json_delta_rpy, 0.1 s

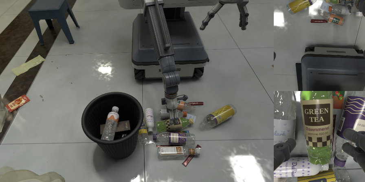R 625 -34 104, 15 7 -99, 97 16 16, 68, tips 0 -44 146, 12 42 146, -12 42 146. L 520 134 555, 0 0 -100, 0 -100 0, 126, tips 0 75 145, 12 -74 147, -12 -74 147. Camera 1157 -176 919, -66 -3 -75, 0 100 -5

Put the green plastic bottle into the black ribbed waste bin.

{"right": {"position": {"x": 1.9, "y": 1.4, "z": -11.9}, "rotation": {"roll": -0.3, "pitch": 0.4, "yaw": -0.1}}}
